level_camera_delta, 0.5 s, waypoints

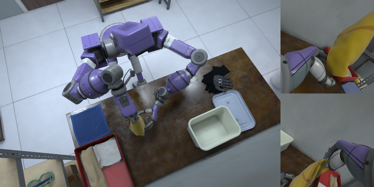R -36 808 192, 10 97 -24, 41 -26 -88, 0, tips 16 43 122, 24 58 125, 6 56 124, -10 43 56. L -2 1091 233, -90 31 -31, -33 0 94, 68, tips 15 -5 124, 24 -88 125, 6 -88 125, -10 -40 66. Base. Camera 1200, 0 94 35, 100 0 0

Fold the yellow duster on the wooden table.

R500500500500500500501t501508497i499495498m500497499r499499500 L501496499500500500491t500492500i500504500m500504500r500500498 B500500500
